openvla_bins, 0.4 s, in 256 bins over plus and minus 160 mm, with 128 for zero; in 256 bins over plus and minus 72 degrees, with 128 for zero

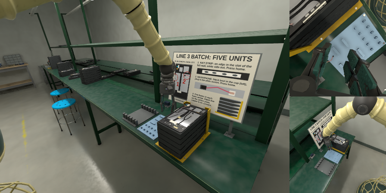R 132 65 788, 4 97 25, -96 -3 27, 40. Camera 503, -9 -91 -41

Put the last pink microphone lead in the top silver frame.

131 152 145 123 161 148 92
